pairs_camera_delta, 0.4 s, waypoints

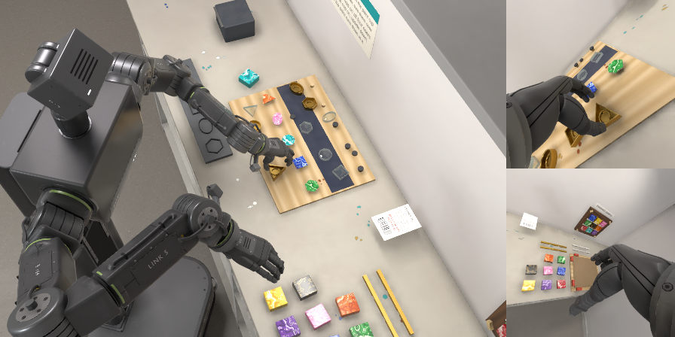R 2 181 1159, 1 52 85, 97 20 -14, 81, tips 13 -10 103, 18 89 104, 3 90 105, -11 90 102, -24 88 86. L 72 -11 1746, 2 52 85, -94 29 -16, 50, tips 13 -9 105, 20 -71 106, 5 -71 105, -8 -34 56, -18 -33 50. Base. Camera 1531, -2 -52 -85

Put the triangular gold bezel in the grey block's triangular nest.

R: position x=+0 y=+0 z=+0 | L: position x=+0 y=+0 z=+0 thumb thumb_x=+0 thumb_y=+0 thumb_z=+0 index index_x=+0 index_y=+1 index_z=+0 middle middle_x=+0 middle_y=+1 middle_z=+0 ring ring_x=+0 ring_y=+0 ring_z=+0 little little_x=+1 little_y=+0 little_z=+0 | base forward=+0 left=+0 turn_left=+0.0
